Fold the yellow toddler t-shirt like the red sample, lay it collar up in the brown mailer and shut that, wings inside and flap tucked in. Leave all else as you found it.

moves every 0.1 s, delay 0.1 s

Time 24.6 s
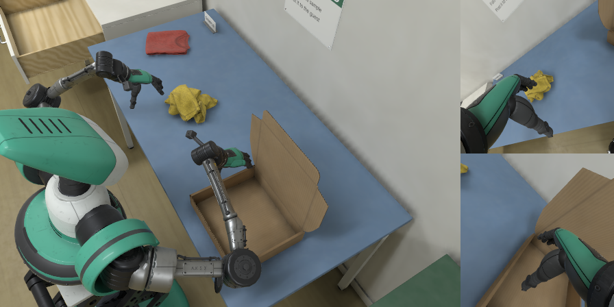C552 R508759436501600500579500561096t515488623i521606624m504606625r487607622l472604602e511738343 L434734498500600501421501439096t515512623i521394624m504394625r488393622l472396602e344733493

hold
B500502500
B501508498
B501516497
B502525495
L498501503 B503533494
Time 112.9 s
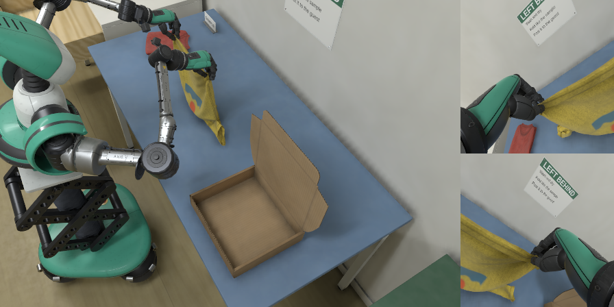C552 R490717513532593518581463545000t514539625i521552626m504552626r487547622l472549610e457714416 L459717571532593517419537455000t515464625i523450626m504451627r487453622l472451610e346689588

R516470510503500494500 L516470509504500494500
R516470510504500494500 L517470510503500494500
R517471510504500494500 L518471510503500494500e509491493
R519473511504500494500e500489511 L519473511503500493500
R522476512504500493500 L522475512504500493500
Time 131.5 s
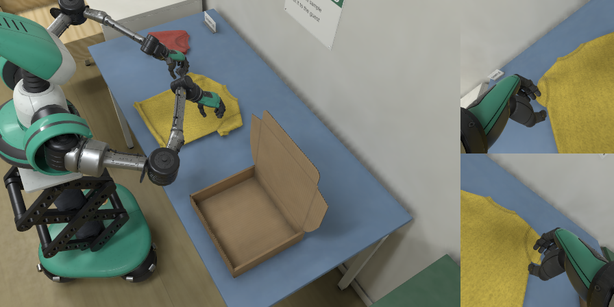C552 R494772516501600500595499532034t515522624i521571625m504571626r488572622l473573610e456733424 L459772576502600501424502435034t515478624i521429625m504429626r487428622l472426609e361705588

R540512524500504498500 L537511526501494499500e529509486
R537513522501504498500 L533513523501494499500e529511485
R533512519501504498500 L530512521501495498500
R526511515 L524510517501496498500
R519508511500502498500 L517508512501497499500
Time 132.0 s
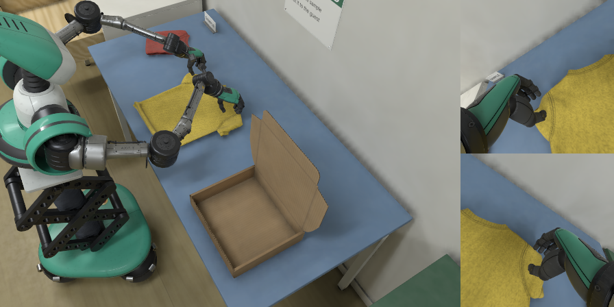C552 R511778526502600500597498526034t515522624i521571625m504571626r488572622l473573610e455733438 L475777587502600502430503429034t515478624i521429625m504429626r487428622l472426609e372709582

R511505506 L509505507
L504502503
hold
hold
R500500500
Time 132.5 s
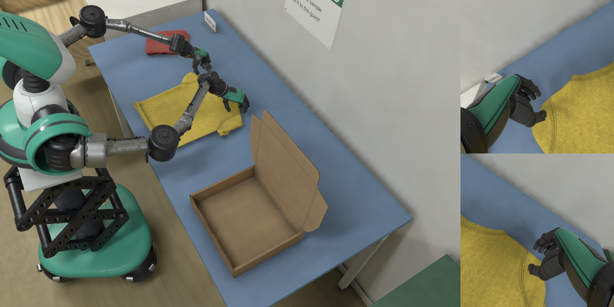C552 R515779528503600500597497525034t515522624i521571625m504571626r488572622l473573610e453733444 L478779589503600503431504427034t515478624i521429625m504429626r487428622l472426609e377712579

R500502500 L499502500
R500505501 L499505499500499500500
R500508500 L500509498
R500510500501501501500 L500511498
R501512500 L500513498500500501500
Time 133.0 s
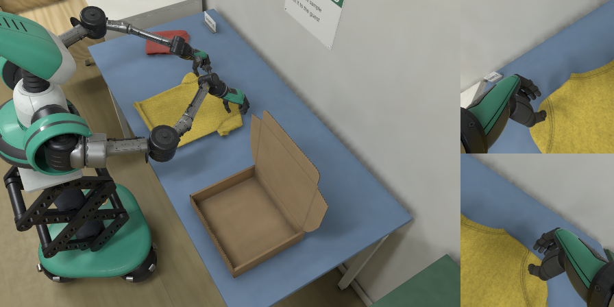C552 R515782528503600501597497524034t515522624i521571625m504571626r488572622l473573610e453734445 L478782589503600503432504427034t515478624i521429625m504429626r487428622l472426609e377714579

R500513501 L500514498499500501500
R500512500 L500513497
R500510500 L500510498
R501507500 L499508498
R500505500 L499506499
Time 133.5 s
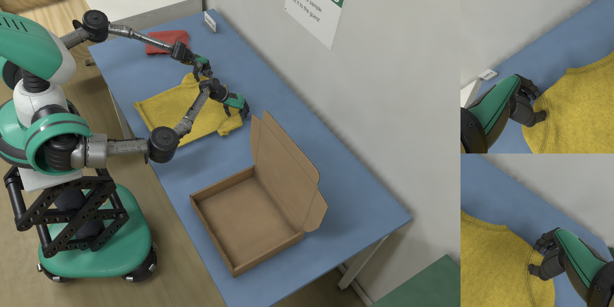C552 R516788529502600501597498524034t515522624i521571625m504571626r488572622l473573610e452736445 L478788588502600502432502427034t515478624i521429625m504429626r487428622l472426609e378717578

hold
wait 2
R500500500
R500501500 L500501500
R500503500 L500503500
R500504500 L500504500
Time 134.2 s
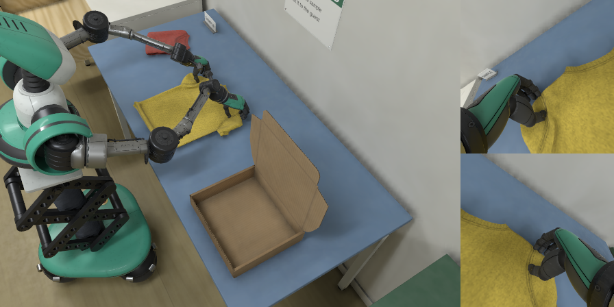C552 R516789529502600501597498524034t515522624i521571625m504571626r488572622l473573610e452737446 L478789588502600502432503427034t515478624i521429625m504429626r487428622l472426609e379718578

R500504500 L500504500
R500503500 L500504500
R500504500 L500505500
R500505500
L500504500
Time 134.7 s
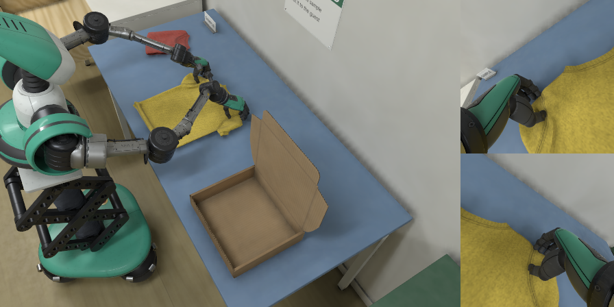C552 R516790529502600501597497524034t515522624i521571625m504571626r488572622l473573610e452738446 L478790588502600502432503427034t515477624i521429625m504429626r487428622l472426609e379718577

hold
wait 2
Rt501503500i500497500m500496500r500496500l500498500 Lt501498501i500503500m500504500r500504500l500503500
Rt501504500i500495500m500494500r500494500l500496500 Lt501496500i500505500m500505500r500505500l500505500
L500505501m500506500r500505500
Rt500504500i500495500m500494500r500494500l500496500 Lt501495500i500505500m500506500r500505500l500505500
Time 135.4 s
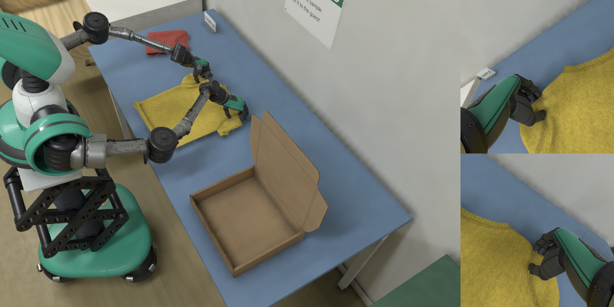C552 R516791529502600501597498524028t515524624i521568625m504567626r488567622l473571610e452738446 L478790588502600502432502427028t514476624i521432625m504432626r487432622l472430609e379718577

Rt500504500i500495500m500494500r500494500l500495500 Li500505500m500506500r500505500l500505500
R501505500i500495500m500494500r500494500l500495500 Li500505500m500506500r500505500l500505500
Rt500504500i500495500m500494499r500494500l500494500 Lt501495500i500505500m500506500r500505500l500506500
Rt501504500i500495500m500494500r500494500l500494499 Lt501495500i500505500m500506500r500505500l500506500
Rt501504500i500495500m500495500r500494500l500494500 Lt501495500i500505500m500506500r500505500l500506500
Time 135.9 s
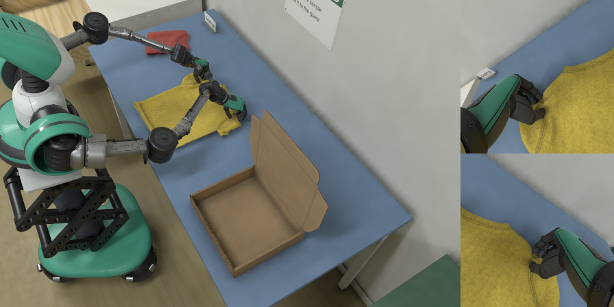C552 R515791529502600501597498524017t514528624i521560625m504559625r488559622l473563610e452738446 L478790588502600502432502427017t515472625i521439625m504441626r487439622l472437609e379718577

Rt501505500i500495500m500495500r500494500l500494500 Lt500495500i500505500m500506500r500506500l500506500
Rt501505500i500495500m500494500r500494499l500495500 Lt500494500i500506500m500506500r500506500l500506500
Rt500505500i500494500m500495500r500494499l500494500 Lt500494500i500506500m500506500r500506500l500506500
Rt500505500i500494500m500494500r500495500l500494500 Lt501494500i500506500m500506499r500506500l500506500
Rt500506500i500494499m500495499l500494500 Lt501493500i500506499r500506500l500505500
